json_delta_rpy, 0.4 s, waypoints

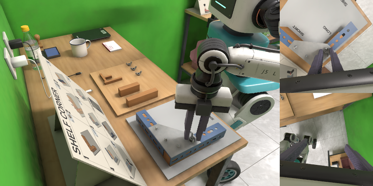R 350 -380 296, 0 0 -100, 0 -100 0, 128. L 376 467 83, 0 0 -100, -97 23 0, 23. Base. Camera 569 831 548, -8 -77 -63, -99 11 0

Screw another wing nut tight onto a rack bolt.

{"right": {"position": {"x": 0.0, "y": 0.1, "z": 0.1}}, "left": {"position": {"x": 1.5, "y": -8.6, "z": 12.7}, "rotation": {"roll": 0.0, "pitch": 0.0, "yaw": 2.3}}}
